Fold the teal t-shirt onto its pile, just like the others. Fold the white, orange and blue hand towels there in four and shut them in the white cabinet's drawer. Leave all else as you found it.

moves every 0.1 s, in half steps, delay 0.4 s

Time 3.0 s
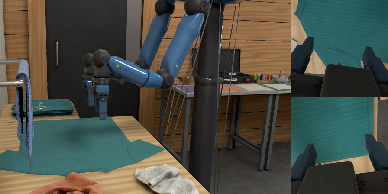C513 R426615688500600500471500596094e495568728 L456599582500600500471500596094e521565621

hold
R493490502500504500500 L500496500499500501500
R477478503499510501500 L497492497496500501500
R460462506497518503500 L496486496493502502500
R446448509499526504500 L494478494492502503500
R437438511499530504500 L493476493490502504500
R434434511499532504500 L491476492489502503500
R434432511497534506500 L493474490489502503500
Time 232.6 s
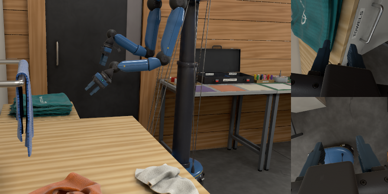C513 R418587865472595490467500594060e504563895 L410618766431568475564573522034e528561792

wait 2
R501502501 L500502500
R501510501e500510500 L500510500e500510500
R500522500e499524499 L500520500e500524500
R500532500e497536500 L500532500e500536500
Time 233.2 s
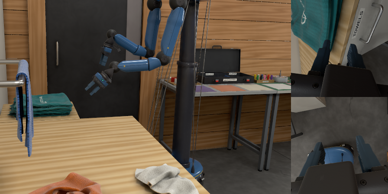C513 R418587865472595490467500594060e504563894 L410618766431568476564573523034e528561792

R500540500e500540500 L500542500e500540500
R500550500e504542501 L500550500e497540500
R500550500e504540501 L500548500e497540500
R500542500e500540500 L500540500e500540500
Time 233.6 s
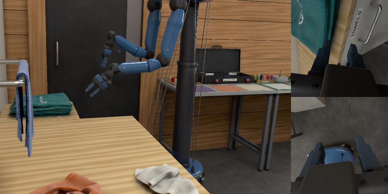C513 R419592865472596490467500594060e504568895 L410622766431568476564573523034e528566792

R501538501e500540500 L500538500e500540500
R501538501e500540500 L501540501e500540500
R500540500e500540500 L501540501e500540500
R500538500e499540499 L500538500e500540500
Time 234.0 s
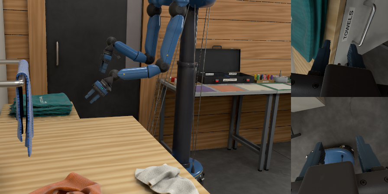C513 R418602865472596490467500594060e505575895 L410632766431568476564573523034e527573792

R500538500e499540499 L500538500e500540500
R500538500e500540500 L500538500e500540500
R500538500e500540500 L500538500e500540500
R500540500e500540500 L500540500e500540500
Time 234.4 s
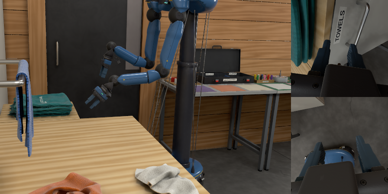C513 R418611865472596490467500594060e505583895 L410641766431568476564573523034e528582792

R500540500e500540500 L500540500e500540500
R500538500e500540500 L500536500e500540500
R500538500e500540500 L500536500e500540500
R500536500e499540499 L500538500e500540500
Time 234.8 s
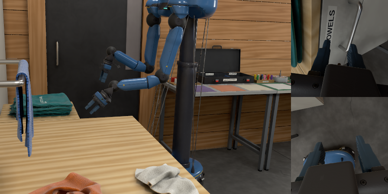C513 R418621865472595490467500594060e505595895 L410651766431568476564573523034e528593792

R501530499e496540499 L500532500e503540500
R501520499e496532499 L500520500e503534500
R501508501
hold
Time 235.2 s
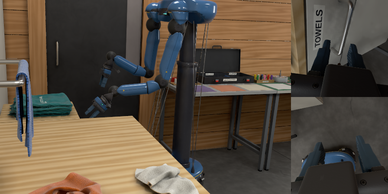C513 R418628865472595490467500594060e505601895 L410659766431568476564573523034e528600792

hold
R500502500
hold
L500502500
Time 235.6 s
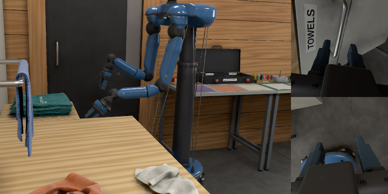C513 R418632865472595490467500594060e504608895 L410662766431568476564573523034e528606792

L490510496
L480520492
L473524491
L472526489
L472524489
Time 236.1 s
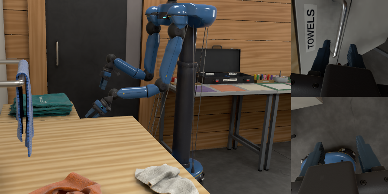C513 R418632865472596490467500594060e504608895 L410663766431568476564573523034e527606792

L474522492501500499500
L484514496
hold
hold
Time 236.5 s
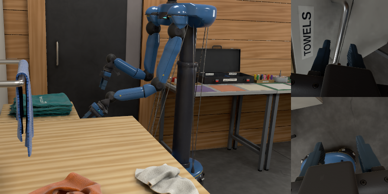C513 R418632865472595490467500594060e504608895 L403668764431568476564573523034e518603790

hold
hold
L497504500
L494506497
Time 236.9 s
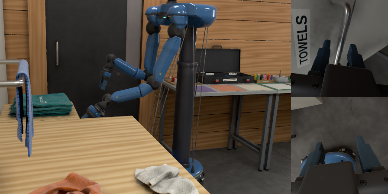C513 R418632865472595490467500594060e504608895 L401671763431569476565573523034e515602790

L491506497
L491506497499500501500
L491508497
L494508497
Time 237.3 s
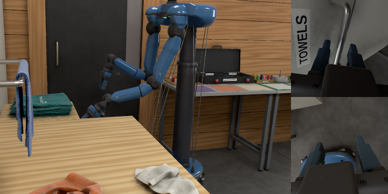C513 R418632865472595490467500594060e504608895 L400671763431569476565573523034e514602790

L494506497
L496504499
hold
hold
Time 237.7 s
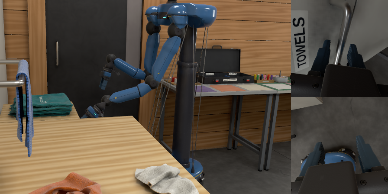C513 R418632865472595490467500594060e504608895 L398673762431568476564573523034e511600789

L500498500500500500466
hold
hold
hold
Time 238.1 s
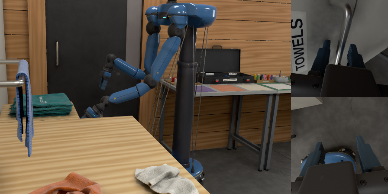C513 R418632865472595490467500594060e504608895 L398674762431568476564573523034e510600789

hold
hold
hold
hold
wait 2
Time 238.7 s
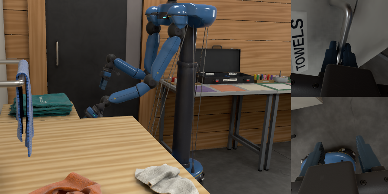C513 R418632865472595490467500594060e504608895 L398674762431568476564573523012e510600789

L503500500
L506500503
L511500503
L517500505
L526500508
L533500512
L541500515
L544500515
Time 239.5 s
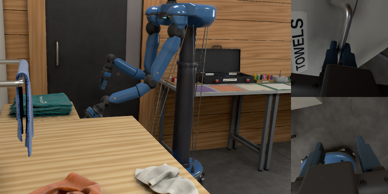C513 R418632865472596490467500594060e504608895 L398674762431568475564573523012e511601789

L541500515
L541500515
L541500515
L544500515
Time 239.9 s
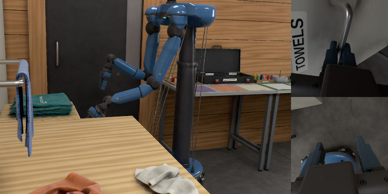C513 R418632865472596490467500594060e504608895 L403674764431568475564574523012e516603790

L544500515
L544500515
L544500515
L544500515
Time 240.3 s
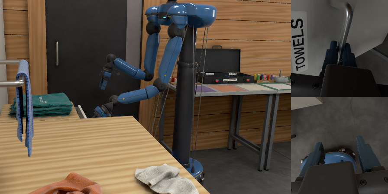C513 R418632865472596490466500594060e504608895 L413674767431568475564573523012e529606793

L543500516
L543500516
L543500516
L543500516
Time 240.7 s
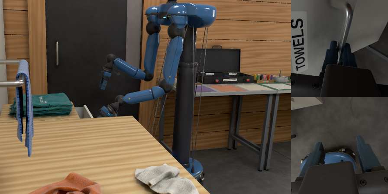C513 R418632865472596490467500594060e504608895 L423674771431568475564573523012e540608794

L543500516
L541500515
L537500514
L533500512
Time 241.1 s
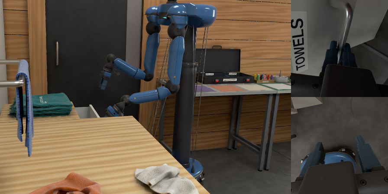C513 R418632865472596490467500594060e504608895 L432674774431568475564573523012e549608795

L528500511
L523500508
L516500507
hold
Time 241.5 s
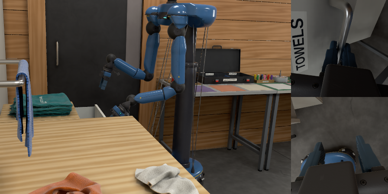C513 R418632865472596490467500594060e504608895 L441674777431568475564573523012e557607796

hold
hold
L503500503
L507500504
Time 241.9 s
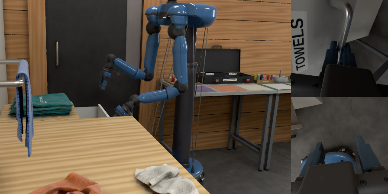C513 R418632865472596490467500594060e504608895 L445674778431568475564573523012e561607796

L511500505
L511500505
L511500505
L511500505
L513500507
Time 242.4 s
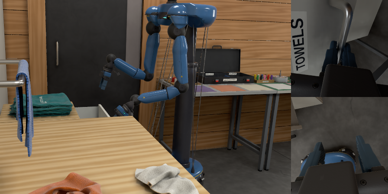C513 R418632865472596490467500594060e504608895 L446674779431568475564573523012e562607796

L514500505
L511500505
L511500505
L511500505
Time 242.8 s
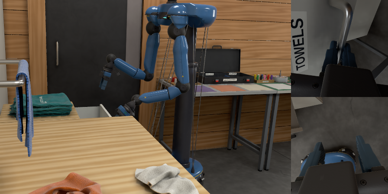C513 R418632865472596490467500594060e504608895 L448674779431568475564573523012e564606795

L511500505
L511500505
L513500507
L513500507
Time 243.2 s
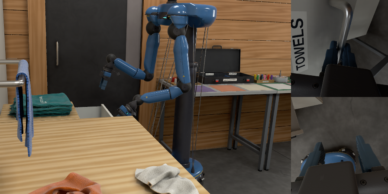C513 R418632865472596490467500594060e504608895 L450674780431568475564573523012e566606795

L511500505
L511500505
L511500505
L511500505
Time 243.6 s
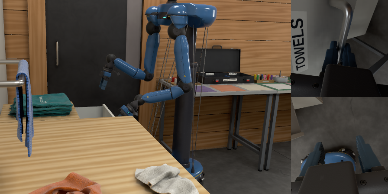C513 R418632865472596490467500594060e504608895 L453674781431568475564573523012e568605795

L511500505
L513500507
L513500507
L511500505
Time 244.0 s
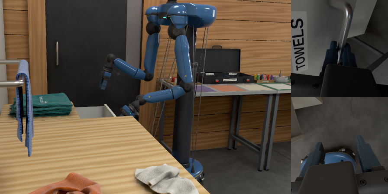C513 R418632865472596490467500594060e504608895 L455674782431568475564573523012e570605794

L511500505
L511500505
L511500505
L511500505
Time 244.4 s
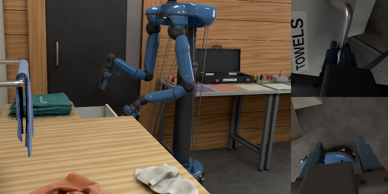C513 R418632865472596490467500594060e504608895 L457674783431568475564573523012e573604794

L513500507
L513500507
L511500505
L511500505
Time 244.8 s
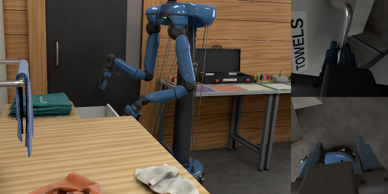C513 R418632865472596490467500594060e504608895 L459674784431568475564573523012e574604793

L511500505
L511500505
L511500505
L511500505
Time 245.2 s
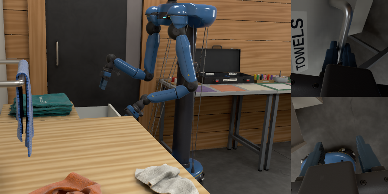C513 R418632865472595490467500594060e504608895 L462674784431568475564573523012e577603792

L511500505
L511500505
L513500507
L513500507
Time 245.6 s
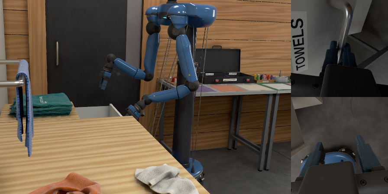C513 R418632865472596490467500594060e504608895 L464674785431568475564573523012e578602791

L511500505
L510500504
hold
hold
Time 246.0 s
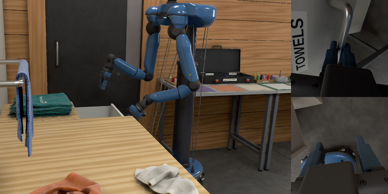C513 R418632865472596490467500594060e504608895 L467674786431568475564573523012e580602790

hold
L501500501500500500522
hold
hold
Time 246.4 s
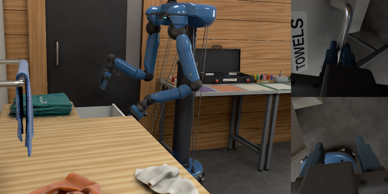C513 R418632865472595490467500594060e504608895 L468674787431568475564573523012e581601790

hold
hold
hold
hold
hold
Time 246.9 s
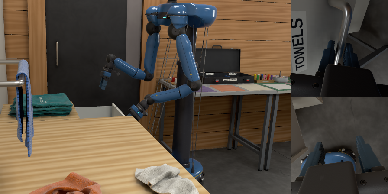C513 R418632865472595490467500594060e504608895 L469674787431568475564573523033e581601789

L511488505
L524474510
L531462511
L528454508500502500500
L520448503
L508444497
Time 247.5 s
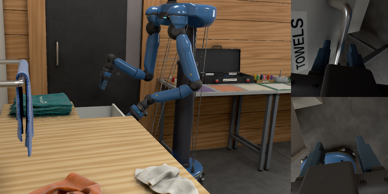C513 R418632865472596490467500594060e504608895 L469673787431568475564573523034e582601789

L498442493
L494440492
L496448490
L496460493
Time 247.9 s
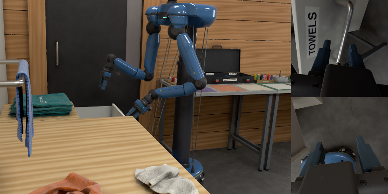C513 R418632865472595490467500594060e504608895 L476661789431568476564573522034e590596784

L496476496
L499492499
hold
hold
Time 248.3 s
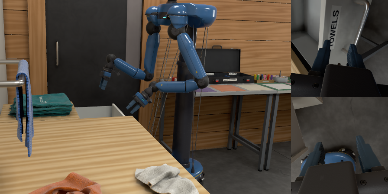C513 R418632865472595490467500594060e504608895 L475649787431568476564573522034e593595787

R500496500 L500498500
R500488500e500490500 L500488500e500490500
R500476500e500476500 L500476500e499476501
R500466500e500464500 L500466500e499464501
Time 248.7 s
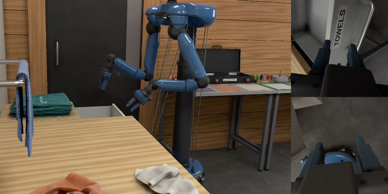C513 R418632865472595490467500594060e504608895 L475647787431568476564573522034e593595787

R500456500e499460499 L500456500e500460500
R500446500e496458499 L500446500e500458500
R500452500e497458500 L500452500e500458500
R500456500e500458500 L500458500e500458500
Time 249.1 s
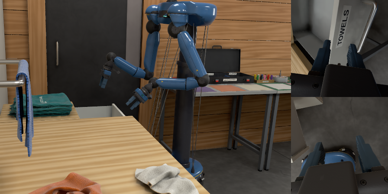C513 R418627865472595490467500594060e504603894 L474642787431568476564573522034e593590787

R500458500e500458500 L500458500e500460500
R500458500e500460500 L500458500e500460500
R500462500e501460501 L501462499e500460500
R500462500e501460501 L501462499e500460500
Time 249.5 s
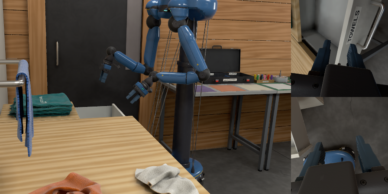C513 R418616865472596490467500594060e503594894 L474631787431568476564573522034e593581787

R500462500e500460500 L500462500e500460500
R500460500e500460500 L500460500e499460499
R500458500e500460500 L500458500e499460499
R500460500e500460500 L500460500e500460500
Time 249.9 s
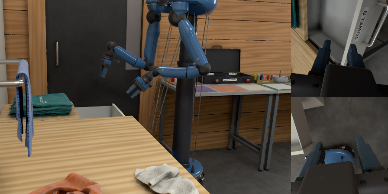C513 R418608865472595490467500594060e503587894 L475623787431568476564573522034e593574787

R500462500e501460501 L500462500e500460500
R501460501e500460500 L500460500e499460499
R501462501e501460501 L500462500e499460499
R500472500e504460501 L500472500e497462500
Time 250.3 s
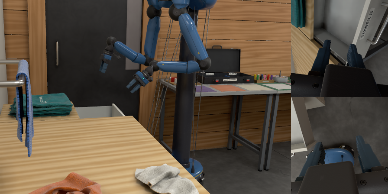C513 R418599865472595490467500594060e503578894 L474614787431568476564573522034e593565787

R500484500e504472501 L500484500e497474500
hold
hold
hold
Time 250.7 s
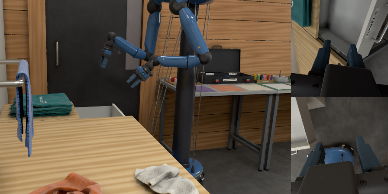C513 R418591865472595490467500594060e504569894 L474606787431568476564573522034e593556787

B500502500
B500507500
R501498499 B500514500
B501521500
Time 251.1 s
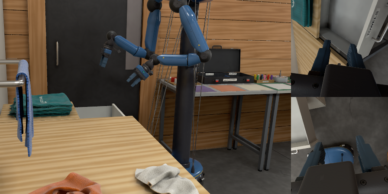C513 R418590865472596490467500594060e504565895 L474605787431568476564573522034e593553787

B502527500
L503500494 B502532500
B502537500
B502542500
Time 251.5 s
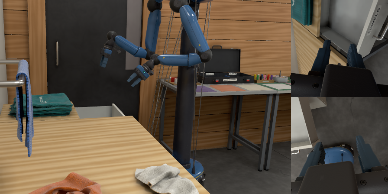C513 R420590861472595490467500594060e506565889 L476605782431568475564573522034e595553782

B503546500
B503549500
B503552500
B503555499
